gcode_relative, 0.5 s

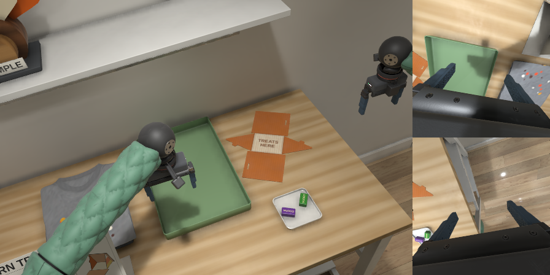R 806 -409 964, 0 0 -100, 0 -100 0, 110. L 708 310 1004, 0 0 -100, 0 100 0, 110. Base. Camera 101 299 1847, 66 -12 -74, -29 -95 -11

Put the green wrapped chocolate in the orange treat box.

T1 G91 G1 X-19.6 Y42.7 Z-10.4 A0.0 B0.2 C-6.0 S56.1
